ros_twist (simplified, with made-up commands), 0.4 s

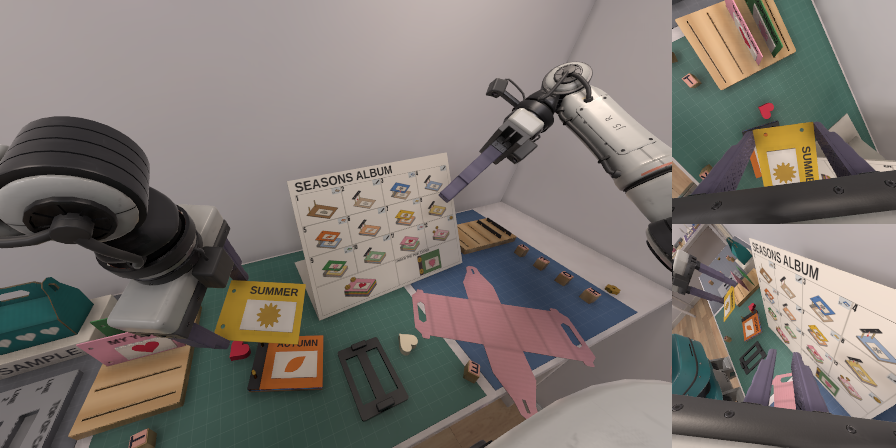R 428 -426 1040, 10 70 -70, 55 -63 -55, 24. L 414 15 955, 29 -12 -95, 83 -46 31, 90. Base. Head -26 36. Camera 149 -38 1264, 73 -35 -58, -43 -90 0

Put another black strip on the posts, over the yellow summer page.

right_twist: {linear: {x: 0.020, y: -0.258, z: -0.091}, angular: {x: -0.42, y: -0.13, z: -0.58}}
right_gripper: {position: 0.024}
left_twist: {linear: {x: -0.043, y: -0.046, z: -0.080}, angular: {x: 0.16, y: 0.41, z: 0.10}}
left_gripper: {position: 0.084}
cmd_vel: {linear: {x: 0.000, y: 0.000}, angular: {z: 0.000}}
head: {pan: 0.00, tilt: 0.00}
